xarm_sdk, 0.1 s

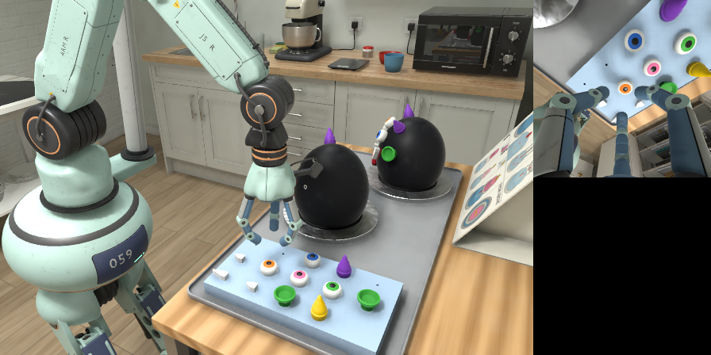R 425 88 113, 1 -3 -100, 41 -91 4, 41, tips 0 -29 146, 25 14 146, -25 14 146. Base. Camera 776 -423 561, -51 72 -47, 83 56 -4
arm.set_servo_cartesian([425.3, 88.3, 112.7, 177.9, 0.3, 24.4])
arm.set_gripper_position(246)
arm.move_thumb(0.0, -28.8, 146.4)
arm.move_index(24.6, 14.1, 146.4)
arm.move_middle(-24.7, 14.1, 146.0)
base.move(0.0, 0.0, 0.0)

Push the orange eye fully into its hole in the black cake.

arm.set_servo_cartesian([427.2, 76.1, 92.7, 179.5, -0.1, 23.9])
arm.set_gripper_position(248)
arm.move_thumb(0.0, -28.2, 145.9)
arm.move_index(25.4, 13.9, 146.2)
arm.move_middle(-24.7, 14.0, 146.1)
